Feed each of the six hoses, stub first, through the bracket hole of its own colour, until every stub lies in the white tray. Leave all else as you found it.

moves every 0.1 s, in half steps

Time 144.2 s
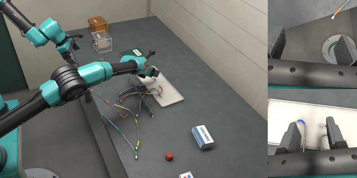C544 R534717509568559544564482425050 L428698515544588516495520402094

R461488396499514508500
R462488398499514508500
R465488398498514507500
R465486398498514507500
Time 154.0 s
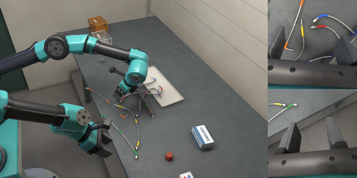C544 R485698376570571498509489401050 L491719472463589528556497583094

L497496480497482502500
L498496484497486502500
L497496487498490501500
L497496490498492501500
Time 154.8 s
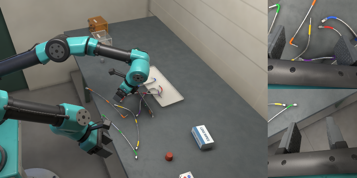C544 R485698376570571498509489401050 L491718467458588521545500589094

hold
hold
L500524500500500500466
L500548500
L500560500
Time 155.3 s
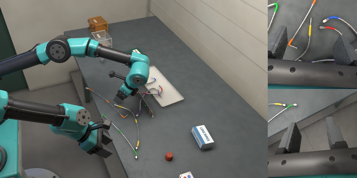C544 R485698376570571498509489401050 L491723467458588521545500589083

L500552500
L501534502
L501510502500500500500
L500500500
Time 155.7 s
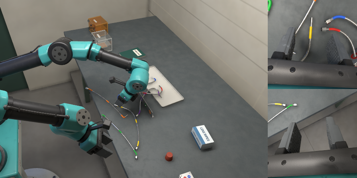C544 R485698376570571498509489401050 L491730468458588521545500589060

hold
L500504500500500500460
L502520499500494500460
L502536499500488500460
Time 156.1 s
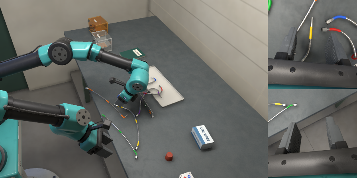C544 R485698376570571498509489401050 L491732467458588520543500590049

L502542499500488500500
L502536499500490500500
L502530499500494500500
L502524499
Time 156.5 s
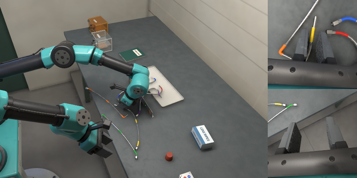C544 R485698376570571498509489401050 L491740467456588517536500593019

L500512500
hold
hold
L500502500500500500481
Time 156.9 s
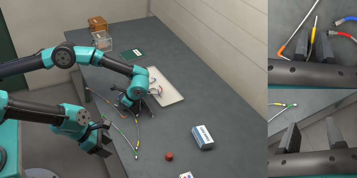C544 R485698376570571498509489401050 L491741467456588517536500593019

hold
L500502500
hold
hold
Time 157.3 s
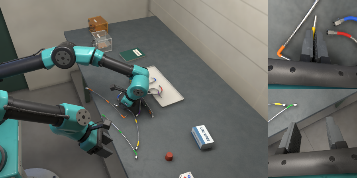C544 R485698376570571498509489401050 L491741467456588517536500593004

hold
hold
hold
L501458492509506496500
L505414484519514488500
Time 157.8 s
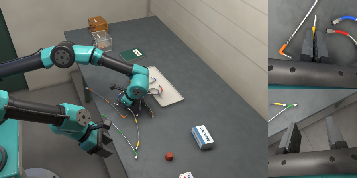C544 R485698376570571498509489401050 L492735466459589522539495592004

L507390477523516485500
L508398481525516486500
L507394480526516488500
L507398480524516489500
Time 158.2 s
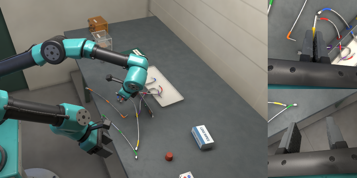C544 R485698376570571498509489401050 L493713462472586542548474584004

L507396480524516489500
L507392482526518491500
L504396495520524497500
L501400512511534504500
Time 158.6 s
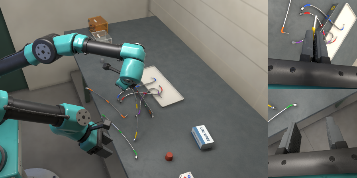C544 R485698376570571498509489401050 L495690460485579559560460569004

L500414530500542513500
L498432544491548522500
L498446554489550526500
L498452554488550527500
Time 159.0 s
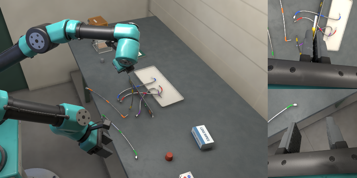C544 R485698376570571499509489401050 L494675469493581558586476545004

L498458554488550524500
L497464558489552521500
L495474556489554519500
L495482559489554516500
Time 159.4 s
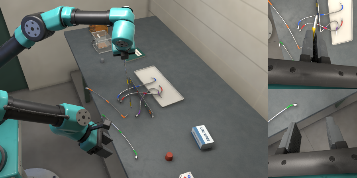C544 R485698376570571499509489401050 L493668482501585552599493509004

L496488561491554512500
L495494562493558510500
L493500560495558506500
L492504562496558505500
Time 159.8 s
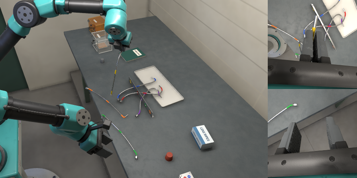C544 R485698376570571499509489401050 L492668495516588544594500467004

L492504562498558504500
L492504562502558503500
L489502559504556502500
L490502556506556501500
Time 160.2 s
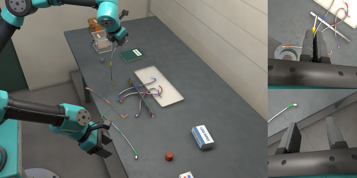C544 R485698376570571499509489401050 L490669508531588536571503430004

L489502559509556498500
L489502559510556497500
L487502558513556497500
L486506554516556495500
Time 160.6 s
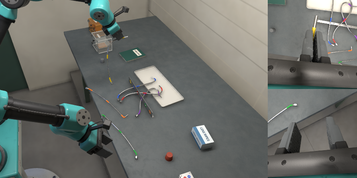C544 R485698376570571499509489401050 L487669520546585527536510407004

L486516551517556492500
L488532547514552492500
L495562524505536494500
L503590498494518495500
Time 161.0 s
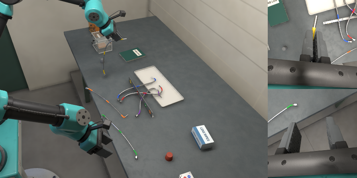C544 R485698376570571499509489401050 L486679527558580516506515401004

L507602480489506499500
L508600474487498500500
L510594467488492501500
L509594463488486504500
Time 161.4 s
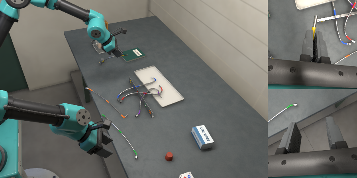C544 R485698376570571498509489401050 L488701521557581510509506401004

L508588458492482506500
L508588458493480508500
L508584458494480505500
L508584461494478505500
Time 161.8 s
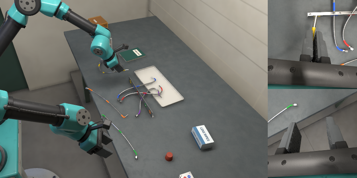C544 R485698376570571498509489401050 L489720512552584513523501403004

L507578470496478505500
L504570479498478504500
L501558489498478501500
L501550494500480500500
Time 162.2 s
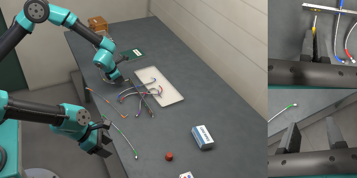C544 R485698376570571498509489401050 L490734508548586520539500408004

L500530497500488500500
hold
L500500500
hold
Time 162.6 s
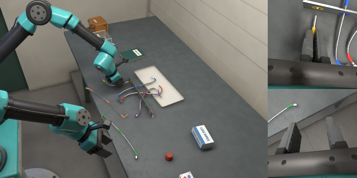C544 R485698376570571498509489401050 L490737508547586521542500409004

hold
L505502506504500492500
L509502508506500488500
L506502505506500491500
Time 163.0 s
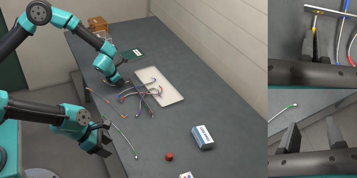C544 R485698376570571498509489401050 L491737509552582523542500409004

hold
hold
hold
L502504499
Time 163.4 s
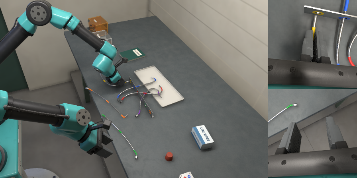C544 R485698376570571498509489401050 L491737509552582524542500409004

L503506498
L506506498
L509502498
L512498503502500493500
